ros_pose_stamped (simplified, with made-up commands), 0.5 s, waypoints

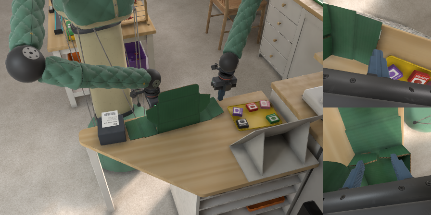R 545 58 71, 1 0 -100, -99 12 -1, 58. L 584 400 62, -1 -10 -99, 12 99 -11, 0. Camera 1492 -291 1068, -67 28 -69, 42 91 -5
right_pose: {position: {x: 0.5449, y: 0.0583, z: 0.0714}, orientation: {x: -0.663, y: 0.749, z: -0.003, w: 0.004}}
right_gripper: {position: 0.0580}
left_pose: {position: {x: 0.5836, y: 0.4002, z: 0.0621}, orientation: {x: -0.062, y: -0.997, z: 0.053, w: 0.003}}
left_gripper: {position: 0.0000}

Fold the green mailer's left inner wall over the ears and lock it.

right_pose: {position: {x: 0.5441, y: 0.0570, z: 0.0589}, orientation: {x: -0.661, y: 0.750, z: -0.001, w: 0.002}}
right_gripper: {position: 0.0595}
left_pose: {position: {x: 0.5836, y: 0.3959, z: 0.0224}, orientation: {x: -0.062, y: -0.997, z: 0.051, w: 0.003}}
left_gripper: {position: 0.0004}
